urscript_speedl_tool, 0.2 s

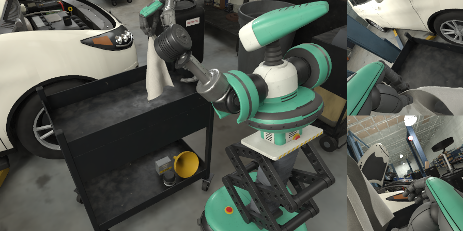R 27 674 1167, -96 19 22, 10 -50 86, 64, tips 15 7 124, 21 86 126, 4 87 125, -12 87 122, -27 89 109. L -112 460 1144, 2 100 -8, 100 -2 8, 0, tips 15 -40 125, 21 -53 126, 4 -53 126, -13 -47 122, -28 -49 109. Camera 1630, -2 63 78, 100 3 0

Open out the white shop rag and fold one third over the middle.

speedl(in_tool([0.000, 0.000, 0.000, 0.00, 0.00, 0.00]), a=5) # right
rq_move(84) # right
set_thumb([0.000, 0.000, 0.000]) # right
set_index([0.000, 0.000, 0.000]) # right
set_middle([0.000, 0.000, 0.000]) # right
set_ring([0.000, 0.000, 0.000]) # right
set_little([0.000, 0.000, 0.000]) # right
speedl(in_tool([0.000, 0.002, 0.002, 0.00, 0.00, 0.00]), a=5) # left
rq_move(254) # left
set_thumb([0.000, 0.000, 0.000]) # left
set_index([0.000, 0.000, 0.000]) # left
set_middle([0.000, 0.000, 0.000]) # left
set_ring([0.000, 0.000, 0.000]) # left
set_little([0.000, 0.000, 0.000]) # left
